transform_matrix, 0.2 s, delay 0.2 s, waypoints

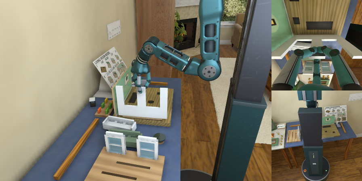R 345 -5 204, -1 3 -100, -94 34 2, 3, tips 0 -6 152, 6 3 151, -15 9 152. Base. Camera 13 805 631, 37 -82 -44, -92 -39 -5
matrix: -0.336 -0.942 -0.012 0.345 -0.941 0.336 0.032 -0.005 -0.027 0.022 -0.999 0.204; gripper: 0.003; thumb: 0.000 -0.006 0.152; index: 0.006 0.003 0.151; middle: -0.015 0.009 0.152
base: 0.000 0.000 0.000

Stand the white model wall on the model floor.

matrix: -0.343 -0.939 -0.013 0.344 -0.939 0.342 0.032 -0.005 -0.025 0.023 -0.999 0.192; gripper: 0.017; thumb: 0.000 0.015 0.138; index: -0.019 -0.011 0.130; middle: 0.013 -0.007 0.132
base: 0.000 0.000 -0.001
